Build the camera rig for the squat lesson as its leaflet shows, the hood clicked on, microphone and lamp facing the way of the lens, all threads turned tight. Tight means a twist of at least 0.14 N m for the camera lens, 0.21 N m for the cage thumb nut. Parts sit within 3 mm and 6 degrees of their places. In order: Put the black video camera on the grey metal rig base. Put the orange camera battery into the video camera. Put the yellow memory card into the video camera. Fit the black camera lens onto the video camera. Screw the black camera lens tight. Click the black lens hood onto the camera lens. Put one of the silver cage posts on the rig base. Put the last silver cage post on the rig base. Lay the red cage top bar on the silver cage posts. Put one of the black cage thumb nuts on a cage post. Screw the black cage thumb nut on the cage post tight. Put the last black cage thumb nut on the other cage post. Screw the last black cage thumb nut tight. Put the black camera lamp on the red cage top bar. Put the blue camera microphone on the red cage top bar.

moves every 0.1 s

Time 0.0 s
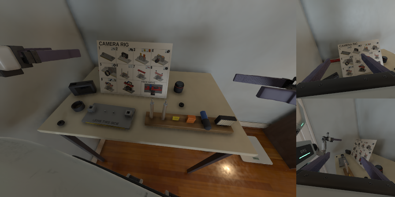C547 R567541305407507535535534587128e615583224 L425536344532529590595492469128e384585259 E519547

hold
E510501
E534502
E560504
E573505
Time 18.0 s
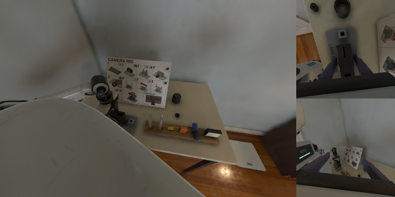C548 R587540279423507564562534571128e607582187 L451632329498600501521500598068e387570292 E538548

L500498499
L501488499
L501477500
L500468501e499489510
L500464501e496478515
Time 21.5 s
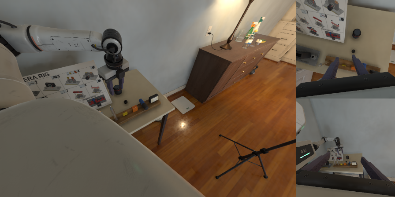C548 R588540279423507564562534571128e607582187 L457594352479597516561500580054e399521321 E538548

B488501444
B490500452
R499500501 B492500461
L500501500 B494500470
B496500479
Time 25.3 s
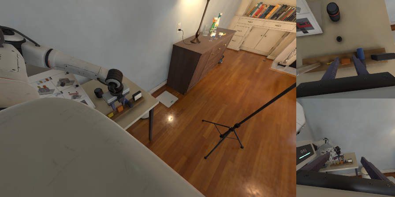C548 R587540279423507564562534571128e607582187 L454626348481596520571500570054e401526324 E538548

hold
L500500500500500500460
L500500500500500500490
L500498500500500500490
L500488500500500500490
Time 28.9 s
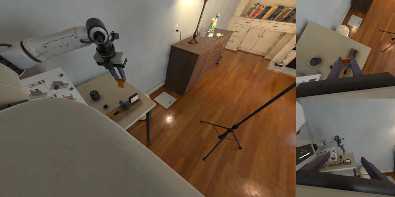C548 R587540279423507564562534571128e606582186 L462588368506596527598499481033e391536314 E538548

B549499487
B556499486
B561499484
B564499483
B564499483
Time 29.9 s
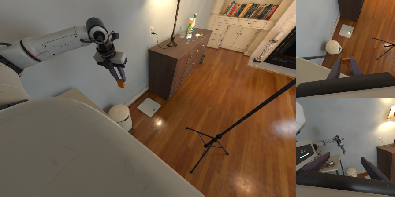C548 R587541279423507564562534571128e605582186 L462588368506596527598500481033e390536313 E538548

B524500494
B512500497
L499499499501501500500 B502500501
B497500508
B495500517
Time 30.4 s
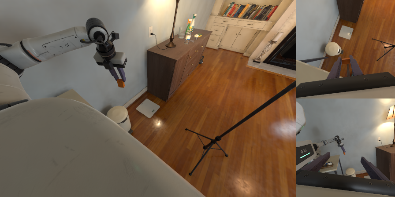C548 R587540279423507564562534571128e607582187 L462588368506596528598500480033e393536317 E538548

B494500526
R499500501 B493500534
L499500499 B492499542
B490499549
L499500500 B488499555
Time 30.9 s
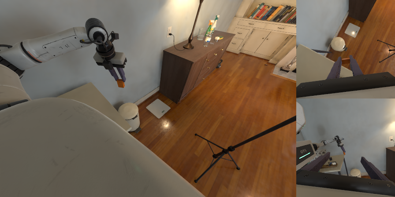C548 R587540280423507564562534571128e606582185 L462588368506596528598500480033e394537318 E538548

R500500500 L499499500500499500500 B487500561
B486499566
B484499571
R500500500 B483499575
L499500499 B483499578
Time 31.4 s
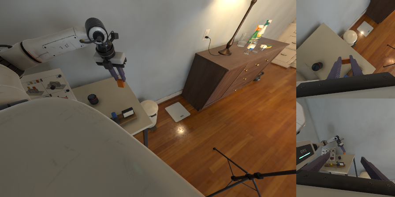C548 R587540280423507564562534571128e607582185 L461588368506596528598499481033e396537319 E538548

R499500500500500500500 B483499580
R500500500 B482498581
B482498582
B482499581
B483499579
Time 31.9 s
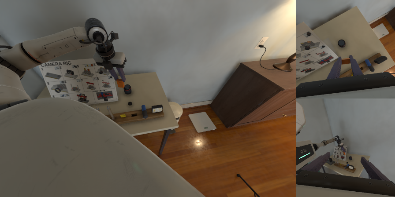C548 R587540280423507563561534571128e607582185 L461588368506596528598499481033e395538319 E538548

B484499577
B484499574
B485499569
B486499564
B487499559
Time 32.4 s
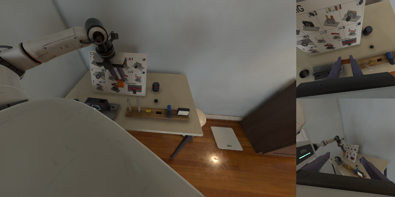C548 R587540280423507563562534571128e607582185 L461588368506596528598499481033e395538318 E538548

B488499553
R501500499 B490500546
L501500500 B492500538
B494500530
B495500522
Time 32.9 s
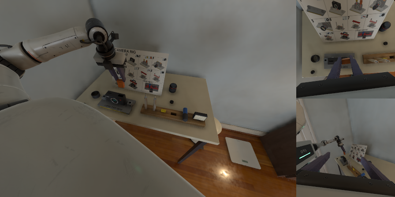C548 R587540280423507564562534571128e607582186 L462588368506596528598499481033e393537316 E538548

L501499500 B497500514
R501500499
hold
hold
L500500500
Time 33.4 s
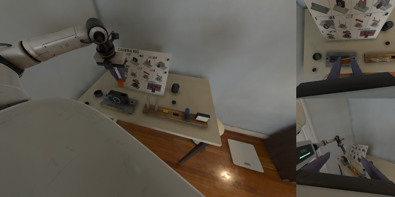C548 R587540279423507564562534571128e607582187 L462588368506596528598500481033e392536316 E538548

L500500500500501500500
hold
hold
L498508497
L496517495
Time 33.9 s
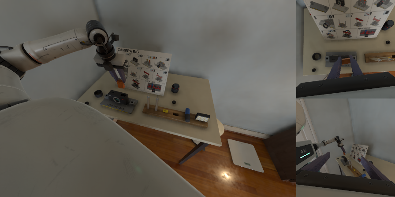C548 R587540279423507564562534571128e607582187 L461591367506596528598500480033e392538315 E538548

L497526496500504500500
L499530500500507500500
L500527502500508501500
L501518503500507500500
L501509502
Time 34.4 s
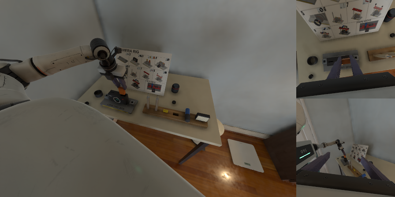C548 R587540279423507564562534571128e607582187 L461603368509596527595500469033e390546312 E538548

hold
hold
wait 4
L500501500
L500503500500501500500
L500505499
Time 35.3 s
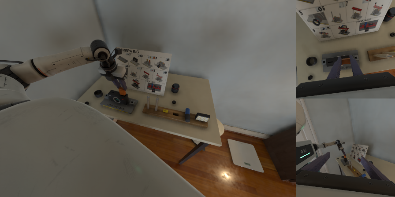C548 R587540279423507564562534571128e607582187 L461605368509596527595500468033e390546312 E538548

L500506499
L500506499
L500505500500501500500
L501505500
L500506500
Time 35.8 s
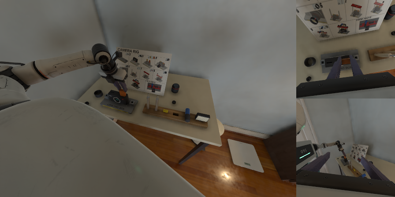C548 R587540279423507564562534571128e607582187 L461608367509596526595500467033e390547312 E538548

L500505500
L500505500
L500506500
L500506500
L500505500
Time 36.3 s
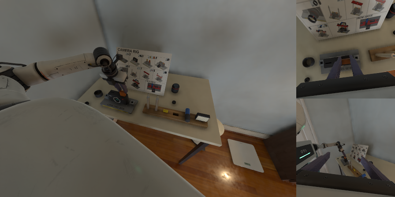C548 R587540279423507564562534571128e607582187 L461611367509596526595500467033e390548312 E538548

L500505500
L500505500
L500506500
L500506500e501494502
L500505500
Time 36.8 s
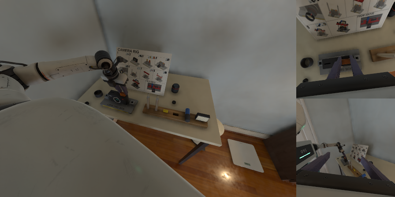C548 R587540279423507564562534571128e607582187 L461614367509596526595500467033e390547312 E538548

L500505500
L500505500500500500513
hold
hold
hold
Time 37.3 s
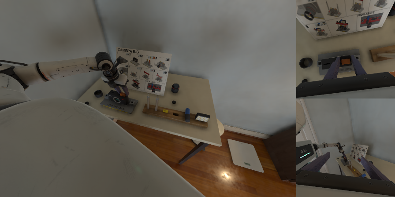C548 R587541279423507564562534571128e607582187 L461616367509596526595500467046e390546312 E538548

hold
hold
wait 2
L499492498
L499483497500499500500
L499476497500498500500
